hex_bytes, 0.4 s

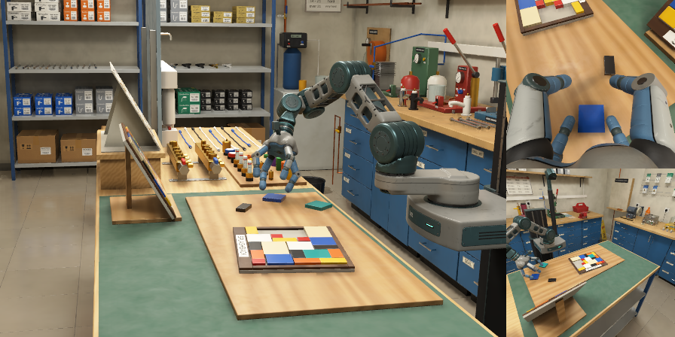R 67 484 2041, -20 76 -61, -50 46 73, 95, tips 0 -57 158, 56 0 157, 0 57 158, -57 0 157. Base. Camera 563, 0 22 98, 100 -1 0

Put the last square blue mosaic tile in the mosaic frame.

7E08388588057FC7FA687800800800800800800800800800800800800800800800
